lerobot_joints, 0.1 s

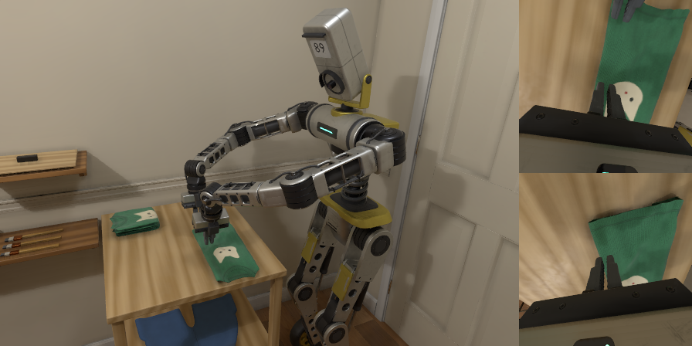R joints 67 34 -83 75 80 -74 128, 511 -173 845, 0 15 -99, -100 -2 0, 7. L joints 74 6 -98 59 92 -59 -38, 507 -50 845, 0 -32 -95, -100 -2 0, 7. Torso joints 458. Base. Camera 748 949 1488, -36 -86 -36, -93 38 2
{"right_j1.pos": 66.7, "right_j2.pos": 34.3, "right_j3.pos": -83.0, "right_j4.pos": 74.8, "right_j5.pos": 79.7, "right_j6.pos": -73.8, "right_j7.pos": 128.2, "right_grip.pos": 6, "left_j1.pos": 73.9, "left_j2.pos": 5.9, "left_j3.pos": -97.8, "left_j4.pos": 59.3, "left_j5.pos": 92.4, "left_j6.pos": -58.9, "left_j7.pos": -37.6, "left_grip.pos": 7, "t1.pos": 457.5, "forward.pos": 0.0, "left.pos": 0.0, "turn_left.pos": 0.0}

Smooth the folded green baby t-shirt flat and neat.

{"right_j1.pos": 65.8, "right_j2.pos": 32.4, "right_j3.pos": -82.6, "right_j4.pos": 70.9, "right_j5.pos": 80.2, "right_j6.pos": -72.4, "right_j7.pos": 125.8, "right_grip.pos": 8, "left_j1.pos": 72.2, "left_j2.pos": 1.8, "left_j3.pos": -96.8, "left_j4.pos": 52.1, "left_j5.pos": 93.0, "left_j6.pos": -58.4, "left_j7.pos": -41.2, "left_grip.pos": 8, "t1.pos": 457.6, "forward.pos": 0.0, "left.pos": 0.0, "turn_left.pos": 0.0}
